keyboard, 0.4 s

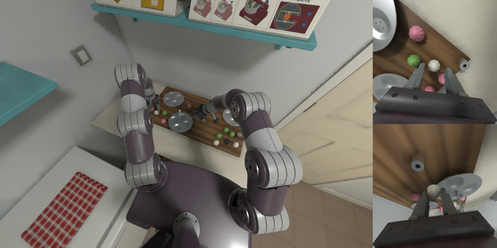R 64 668 495, -45 85 29, -53 1 -85, 31. L -224 690 567, 1 100 0, -100 1 -3, 50. Base. Head 18 57. Camera 764, 0 84 54, 100 0 0

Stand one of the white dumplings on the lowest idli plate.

R> a71 r1 w23 q12 x1 L> a2
